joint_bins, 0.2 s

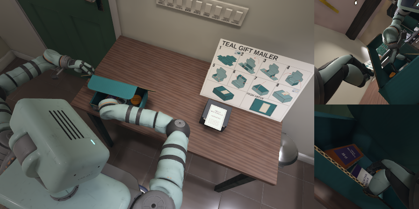R joints 84 15 -76 97 72 -115 136, 466 96 814, 1 2 -100, 100 -1 1, 52, tips 12 4 104, 18 67 105, 4 70 104. L joints 49 75 -44 79 -30 78 58, 529 274 932, 14 -74 -66, -12 65 -75, 0, tips 12 -42 98, 21 -38 104, 3 -39 104. Torso joints 180. Base. Camera 91 -223 1686, 46 17 -87, 38 -93 2

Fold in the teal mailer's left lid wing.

128 128 128 128 128 128 128 159 128 128 128 128 128 128 128 128 128 128 140 126 151 126 109 143 0 128 128 128 128 128 128 128 128 128 128 128 128 128
